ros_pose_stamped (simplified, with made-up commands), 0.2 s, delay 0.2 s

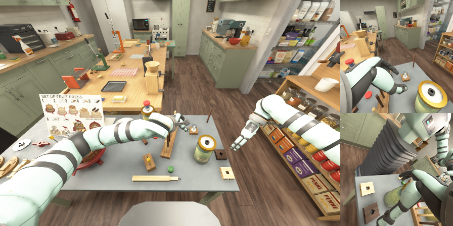R 383 -341 224, 0 0 -100, -57 82 1, 81, tips 13 -22 97, 18 101 98, 3 101 99. L 431 -79 292, 5 -64 -77, -100 -8 0, 21, tips 13 -16 105, 13 -63 106, 5 -37 63. Base. Head 0 42. Camera 91 -2 698, 72 0 -69, 0 -100 0
right_pose: {position: {x: 0.3830, y: -0.3405, z: 0.2235}, orientation: {x: 0.297, y: -0.955, z: -0.003, w: 0.001}}
right_gripper: {position: 0.0806}
right_thumb: {thumb_x: 0.0126, thumb_y: -0.0222, thumb_z: 0.0967}
right_index: {index_x: 0.0176, index_y: 0.1007, index_z: 0.0976}
right_middle: {middle_x: 0.0031, middle_y: 0.1007, middle_z: 0.0986}
left_pose: {position: {x: 0.4306, y: -0.0787, z: 0.2917}, orientation: {x: 0.692, y: -0.636, z: 0.249, w: 0.232}}
left_gripper: {position: 0.0208}
left_thumb: {thumb_x: 0.0129, thumb_y: -0.0162, thumb_z: 0.1049}
left_index: {index_x: 0.0129, index_y: -0.0625, index_z: 0.1057}
left_middle: {middle_x: 0.0052, middle_y: -0.0367, middle_z: 0.0626}
base: {forward: 0.0000, left: 0.0000, turn_left: 0.000}
head: {pan: -0.001, tilt: 0.732}

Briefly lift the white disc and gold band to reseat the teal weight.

right_pose: {position: {x: 0.3830, y: -0.3405, z: 0.2235}, orientation: {x: 0.296, y: -0.955, z: -0.003, w: 0.001}}
right_thumb: {thumb_x: 0.0128, thumb_y: -0.0225, thumb_z: 0.0966}
right_index: {index_x: 0.0176, index_y: 0.1011, index_z: 0.0971}
right_middle: {middle_x: 0.0036, middle_y: 0.1011, middle_z: 0.0983}
left_pose: {position: {x: 0.4186, y: -0.1688, z: 0.2564}, orientation: {x: 0.647, y: -0.681, z: 0.235, w: 0.248}}
left_thumb: {thumb_x: 0.0128, thumb_y: -0.0162, thumb_z: 0.1049}
left_index: {index_x: 0.0133, index_y: -0.0630, index_z: 0.1054}
left_middle: {middle_x: 0.0054, middle_y: -0.0367, middle_z: 0.0632}
base: {forward: 0.0000, left: 0.0001, turn_left: 0.000}
head: {pan: -0.003, tilt: 0.731}
